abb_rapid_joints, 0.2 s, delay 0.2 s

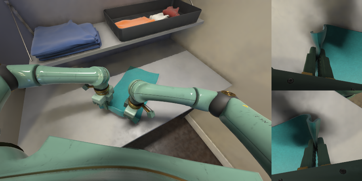R joints 65 9 -88 103 97 -98 49, 308 66 54, -17 19 -97, -94 27 22, 6. L joints 75 49 -96 116 109 -97 -9, 343 206 52, -23 -1 -97, 94 -27 -22, 6. Torso joints 340. Base. Head 9 56. Camera 135 11 564, 55 8 -83, 15 -99 0
T_ROB_R: MoveAbsJ [64.7,9.3,-88.4,102.8,97.4,-97.9,48.8], vmax, fine, tool0;
T_ROB_R: g_MoveTo 6.1;
T_ROB_L: MoveAbsJ [74.7,49.5,-95.7,116.1,108.9,-96.9,-8.6], vmax, fine, tool0;
T_ROB_L: g_MoveTo 6.5;
Set_torso [340.4];
Set_base [0.0,0.0,0.0];
Set_head [8.6,56.1];

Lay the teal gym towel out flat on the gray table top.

T_ROB_R: MoveAbsJ [64.2,11.1,-83.1,93.8,108.6,-96.9,36.0], vmax, fine, tool0;
T_ROB_R: g_MoveTo 5.9;
T_ROB_L: MoveAbsJ [78.6,40.8,-97.4,100.9,124.6,-105.0,-12.0], vmax, fine, tool0;
T_ROB_L: g_MoveTo 7.4;
Set_base [0.0,0.1,0.0];
Set_head [8.6,56.0];
